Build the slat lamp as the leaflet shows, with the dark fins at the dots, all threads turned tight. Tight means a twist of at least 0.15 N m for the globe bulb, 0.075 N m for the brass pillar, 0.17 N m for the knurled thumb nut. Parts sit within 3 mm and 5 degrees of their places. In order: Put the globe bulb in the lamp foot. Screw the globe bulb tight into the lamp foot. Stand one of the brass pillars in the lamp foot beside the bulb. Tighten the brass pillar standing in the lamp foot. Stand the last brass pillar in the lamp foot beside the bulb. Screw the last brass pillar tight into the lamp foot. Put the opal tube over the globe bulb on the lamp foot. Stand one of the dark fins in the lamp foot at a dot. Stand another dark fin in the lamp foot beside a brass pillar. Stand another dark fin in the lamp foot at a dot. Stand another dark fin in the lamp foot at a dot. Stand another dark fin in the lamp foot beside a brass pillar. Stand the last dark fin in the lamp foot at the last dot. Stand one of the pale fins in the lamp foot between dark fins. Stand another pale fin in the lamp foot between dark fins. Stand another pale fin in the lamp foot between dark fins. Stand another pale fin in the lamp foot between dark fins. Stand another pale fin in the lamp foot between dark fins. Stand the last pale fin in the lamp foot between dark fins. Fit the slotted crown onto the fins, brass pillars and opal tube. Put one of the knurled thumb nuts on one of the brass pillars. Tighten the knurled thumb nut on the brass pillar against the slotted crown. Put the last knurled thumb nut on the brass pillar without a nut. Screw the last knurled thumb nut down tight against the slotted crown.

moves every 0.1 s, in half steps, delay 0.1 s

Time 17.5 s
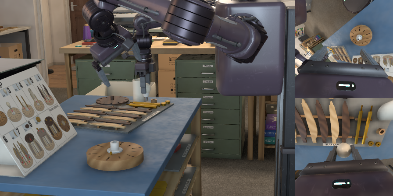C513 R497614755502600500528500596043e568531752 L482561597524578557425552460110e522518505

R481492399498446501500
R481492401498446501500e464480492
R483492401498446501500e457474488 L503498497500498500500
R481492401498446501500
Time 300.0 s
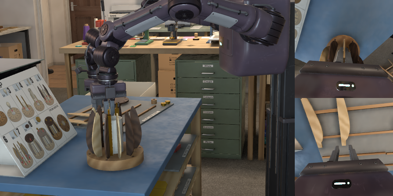C513 R447626743500600500544500590031e510529774 L467611641500600500596500526004e529513607

hold
R504502499 L504498499500500500510
R502510499 L504498499500500500505
R502524499
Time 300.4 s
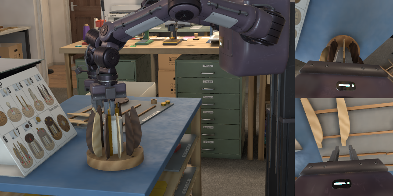C513 R447627743500600500544500590031e510529774 L467611641500600500597500526004e529513607

R502534501
R501536502
R500532500
R504522499
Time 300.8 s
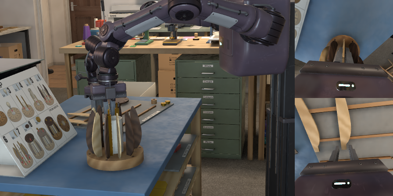C513 R447634743500600500544500590031e509533772 L467611641500600500597500526008e529513607

R504512499500500500469
hold
hold
hold
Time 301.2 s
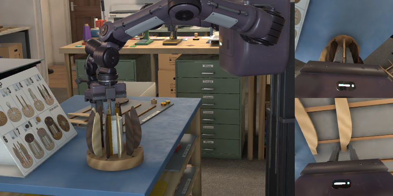C513 R447637743500600500544500590031e509535771 L467611641500600500597500526008e529513607

hold
hold
hold
R502492499 L501496504
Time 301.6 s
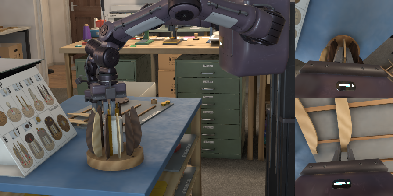C513 R447637743500600500544500590017e509535771 L467611641500600500597500526008e529513607

R504484499 L499492511
R507470494497494503500 L496486522
R509460487493484504500 L496478535
R515460473488468508500 L493474542
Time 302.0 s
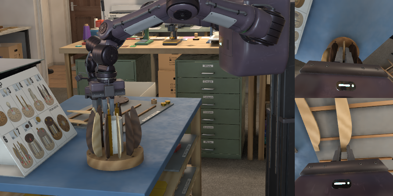C513 R447632742499600499541502591017e510533773 L466609645500600500596500526008e529513610

R521468458483454511500 L493474542
R526476446478444519500 L497478532502496499500
R528482440476438524500 L499478523505490496518
R529482435475436528500e528496544 L499472519510480493500
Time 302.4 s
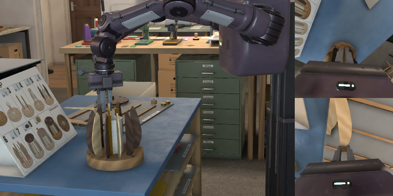C513 R452626733491598483503517598017e514529782 L464604653501600501596499528008e527511616

R527480436476438532500e525498536 L500464521516470489500
R529482435477440536500 L500456523523462485500
R529482435478442540500 L499450525528458481500
R529480435479446542500 L500446527529456479500e501500502
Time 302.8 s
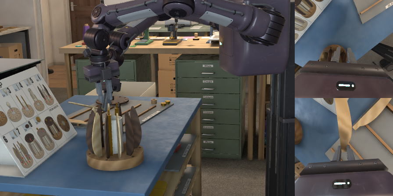C513 R458623718481589459452528583017e521528792 L463595659508598516585485550026e527512617

R529478435480448545500 L498448530531456478500
R531478437481450549500 L499452532529454477500
R531480437484456551500 L502460535528454475500e496514495
R527482444486464546500 L500470535526460474500
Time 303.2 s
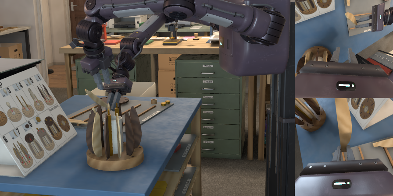C513 R464618704471573438417513554017e527532799 L462584666514590542559458569026e527513615

R524484453489470539500 L500480529520464475500
R516488468493480525500 L502488520514474483500
R509494483498490513500e500516500 L503494510507486490500e498508499
R506496492
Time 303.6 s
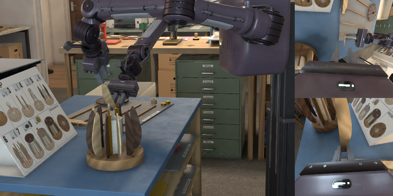C513 R468615696468561427407495536017e528535801 L461581672516581557534441574026e526517612

R504498499499500502500 L506498500
hold
hold
hold
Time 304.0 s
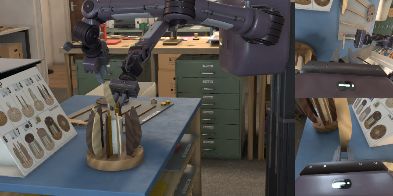C513 R468615695467560427407493536017e529537801 L461580672517580557532441574026e526517612

hold
hold
R503496497 L506500498
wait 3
L504504501
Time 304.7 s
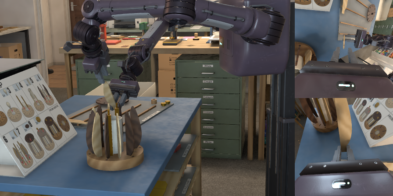C513 R468615695467560427407493536017e529537801 L461581672517580557532441574026e526517612

L506510505
L510522514
L513534521
L512542528
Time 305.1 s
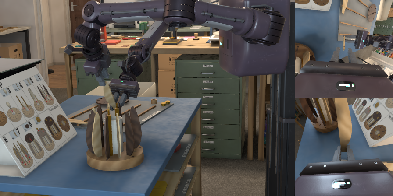C513 R468615695467560427407493536017e529537801 L462584675517580557532441574026e526518612

L513544531
L513542530
L511534524
L509522516
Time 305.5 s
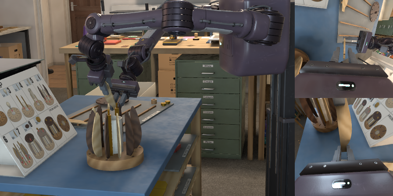C513 R468615695467560427407493536017e529537801 L464594682517580557532441574026e525525612

L509510508502500499474
L507504502
L504500499501500502500
hold
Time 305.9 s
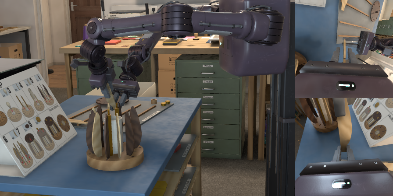C513 R468615695467560427407493536017e529537801 L465597684517580558532440573026e524527612

hold
hold
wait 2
R502500499502500499514
hold
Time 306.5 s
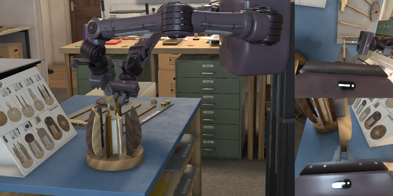C513 R468615695467560427407493536017e529537801 L465597684517580558533440573004e524527612

hold
hold
hold
hold
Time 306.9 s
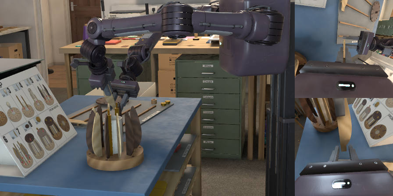C513 R468615695467560427407493536031e529537801 L465597683516580558533440573004e524527612

hold
R504494501
R506492505 L505498496499498498500
R510486514 L510496493497492497500
R511480524499502498500 L519492486494482493500
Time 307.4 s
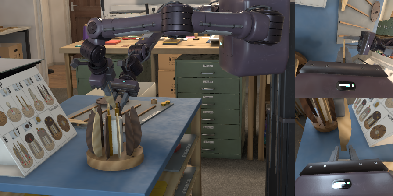C513 R468615696467560427407493536031e529536802 L465597683517580557532440574004e524527612

R507480529501508496500 L531490472487466485500
R500486529502516491500 L541488463483450478500
R487496527504526484500 L545488455482440476500
R474504524505536480500 L545490453482436474500
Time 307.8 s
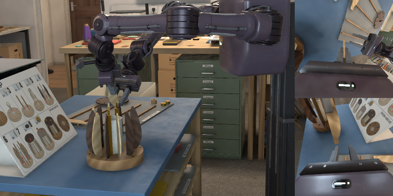C513 R469611702465562430409497542031e535535806 L470595678511584554505446584004e528528602

R467508522506542479500 L543492454482434474500
R466510520506544479500 L543496454484432473500e531496456
R465510516506544479500 L542500452486430475500e534486459
R465510515508546479500 L540500453488430474500e532490461
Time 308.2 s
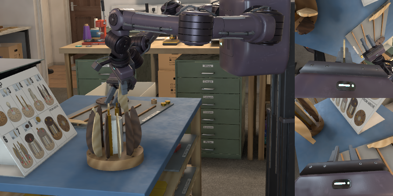C513 R462613707456571444427508567031e532534804 L480593668502589545453461579004e536530589

R469512513508546479500 L540504451490430474500e532486468
R469514513506546479500e454488451 L542506450490430474500
R470516517508546479500 L544506450491432476500e531492472
R470516519509546481500 L544508450491432476500e532490474
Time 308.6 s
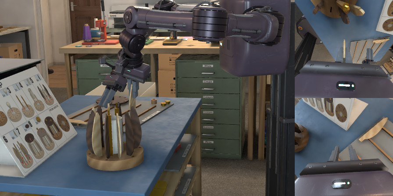C513 R454616711453581464456514589031e524532796 L488594658497593538413480544004e544527580

R475518520508546479500 L541508448489430478500e531484478
R475516520508546479500 L540508446489430478500e532480480
R475516520508546479500 L536508446489430478500e527476486
R475516520508546479500 L531510443487430479500e521470494
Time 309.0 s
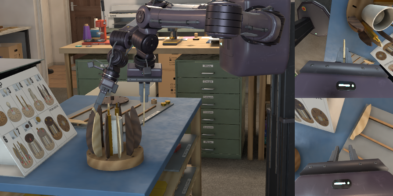C513 R447620715458590486492512599031e515531783 L497596646496596529400497493004e553524574

R474514518507546481500 L521508444486428481500e515466500
R475514516508544483500 L513508444485426484500e507472504
R479512514507538488500 L504512443483426486500e500474508
R484508511505530490500 L496512443482428489500e493480510
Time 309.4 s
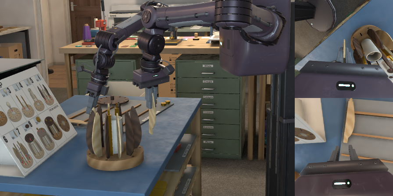C513 R441624719471595504528505596031e508533768 L502599633497599517420508441004e558517572

R492504507505520494500 L487510450483430491500e484478517
R497500505501510498500 L481512458486436494500e477484521
R501498504 L469512472489454497500e469494524
L459512489493472498500
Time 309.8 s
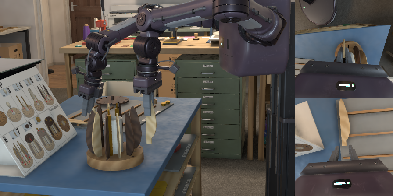C513 R438626720477597511544500590031e506535760 L499602621499600504461503408004e556513575

L457510502496486499500
L459506510
L474504510
L487500506501500502500
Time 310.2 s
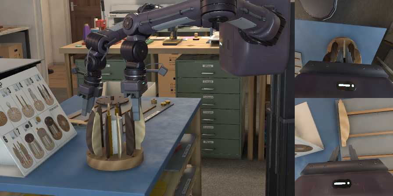C513 R438626720477597511544500590031e506535760 L489604620501600500474500403004e548513581

L497498503
hold
hold
hold
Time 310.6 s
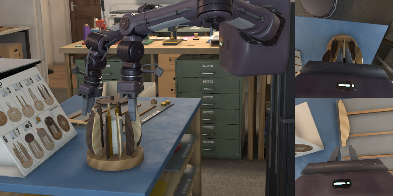C513 R438625720477597511544500590031e506534760 L487604621500600500475500403004e547513582

R502500501
hold
R503500503 L501498504
R504500505
hold
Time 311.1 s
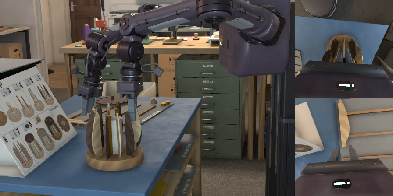C513 R438626721477597511544500590031e506535760 L487604621500600500474500403004e547514582

hold
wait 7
L502502501499500498500
L502504501
L502506501
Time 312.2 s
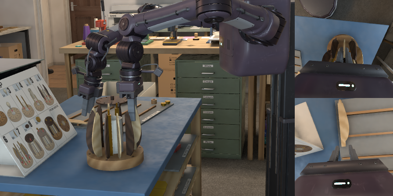C513 R438626721477597511544500590031e506535761 L487605622501600500474500403004e546514582

L502508501
L504510501
L504510501
L502508501
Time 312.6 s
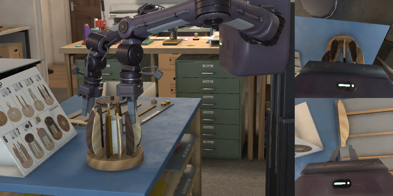C513 R438626721477597511544500590031e506535761 L487607621501600500474500403004e546515582

L502508501
L502508501
L502510501
L502510501
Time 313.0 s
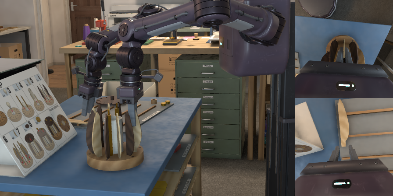C513 R438626721477597511544500590031e506535761 L487609622501600500474500403004e545516583

L502508501
L502508501
L502506501
L502502501
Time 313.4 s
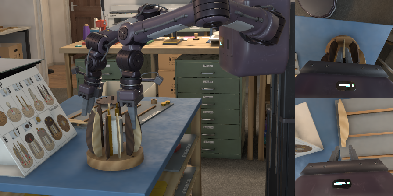C513 R438626721477597511544500590031e506535761 L487612622501600500474500403004e545517583

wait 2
R502504499 L502500501500500500510
R500510500 L502500501500500500505
R499522502
R499534502502502501500
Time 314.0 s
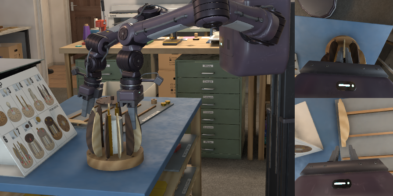C513 R438627721477597511544500590031e506535760 L487612622501600500474500403004e545517583

R497536503
R494532502
R497522505
R501510504498500501469
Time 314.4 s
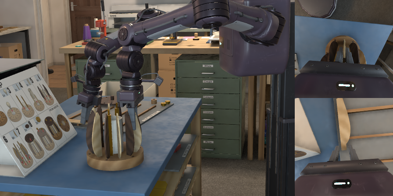C513 R436635721477596512544499590031e506540757 L487612622501600500474500403008e545517583

hold
R502500501
hold
hold
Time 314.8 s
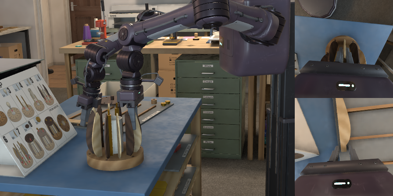C513 R436636721477597512544500590027e506541757 L487612622501600500474500403008e545517583

hold
hold
R504494501 L508496500
R504488501 L516492497e504492499
R505474503500498500500 L529482493
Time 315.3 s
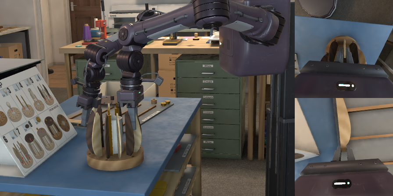C513 R436636721477597512544500590017e506541757 L487612621501600500474500403008e545517582

R507464502501494502500 L543474489
R514460504497486505500 L547472490
R521460506493476506500 L544472493502500499500
R527464507491466511500 L535468504505500496500
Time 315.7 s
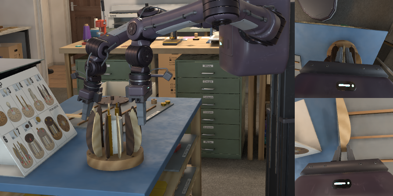C513 R437630722474596510539501592017e506536762 L495607619501600500475500403008e552515577

R533470507488458516500 L525462520510498491518e508486500
R535472504485454519500 L514450540519498486500e498470515
R535470500485452521500 L502438558525496484500e491470519
R536472496486452523500 L485436571527496486500e476482526
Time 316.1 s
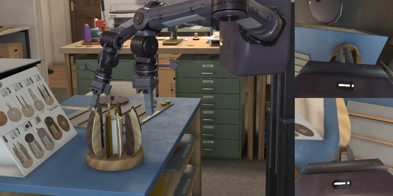C513 R444622722463593492509512599017e514532783 L501598623506599509476510404012e556511576

R533476490485452525500 L467444579530498489500e463492532
R529482485485452527500 L449456582533498492500e456502534
R528484481485450527500 L434466582534498496500e451512537
R526490476489448526500 L425478578537498498500e449524538
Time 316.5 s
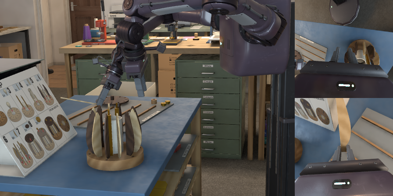C513 R451617721454582467469520593017e527533799 L493586640514594531480534408026e549509582

R523494472491446526500 L420486576539498499500e447534541
R520498469494444523500 L418498570540498501500e448542542
R520498467496444522500 L420508567539496499500
R520496467498444521500 L421516563538496495500
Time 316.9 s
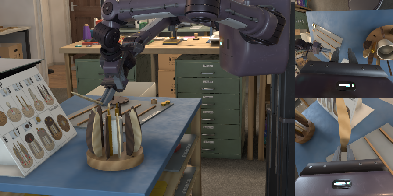C513 R456616715458571443431517571017e533536805 L475583657515581557481559421026e538515591

R522496469499444519500 L426522559534498494500
R521496473499450517500e476492482 L437522550526498496500
R519494478498458515500 L455518538518496497500
R514494483500470513500 L475510522512496499500
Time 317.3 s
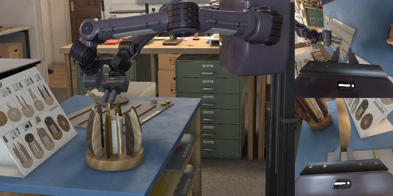C513 R460615708475565428407505536017e530535803 L458587671517564575485577438026e527526605

R512496490500484506500 L490506509
R507496494499494502500
L504500499500500500500
hold
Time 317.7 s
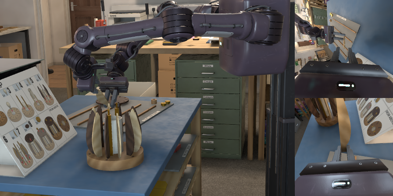C513 R462615706483563424402500522017e529535801 L454589674517559579487580442026e524530611

hold
hold
hold
L507498496
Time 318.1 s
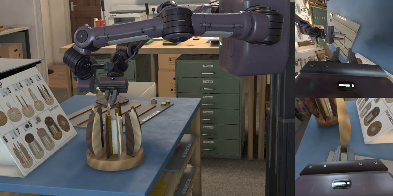C513 R461615706483562424402500522017e529535801 L454589674517559579487580442026e524530611

R503496497 L507498494
hold
hold
hold
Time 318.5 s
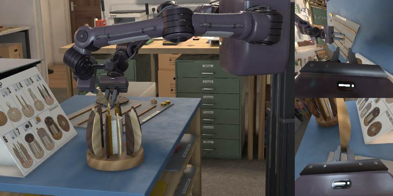C513 R461615706483562424402500522017e529535801 L454589673517559579487580442026e524529611

L507502504
L509508510
L510518520
L512524532
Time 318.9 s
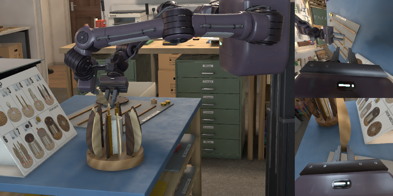C513 R461615706483562424402500522017e529535801 L455590675517559579487580442026e524530611

L514532542
L515534544502500499500
L516532539
L512524534
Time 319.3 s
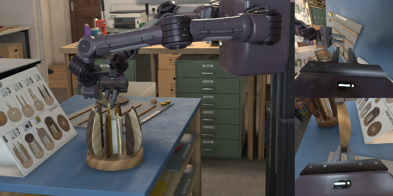C513 R461615706483562424402500522017e529535801 L457598685518559579488581443026e523535613

R503498497 L511514522
L507508510
hold
hold
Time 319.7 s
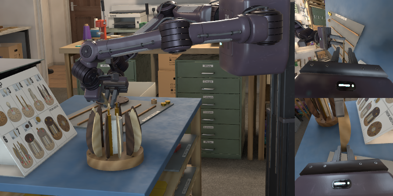C513 R461615706483562424402500522017e528535801 L458601689518559579487581443026e523538614

L504498499501500502474
hold
hold
hold
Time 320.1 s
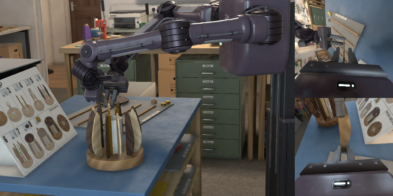C513 R461615706483562424402500522017e528535801 L458601689517559579487581443026e523539614

hold
hold
hold
hold
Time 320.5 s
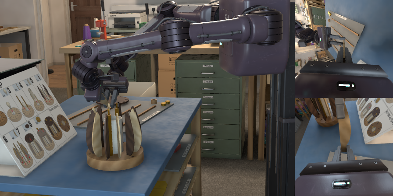C513 R461615706483562424402500522017e528535801 L458601689517559579487581443004e523539614

R502498499500500500514
hold
hold
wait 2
R505494503
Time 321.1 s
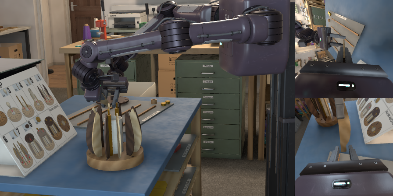C513 R461615706483562424402500522031e528535801 L458601689517559579487581443004e523539614

R507488510
R508478521
R508474529
R509478522
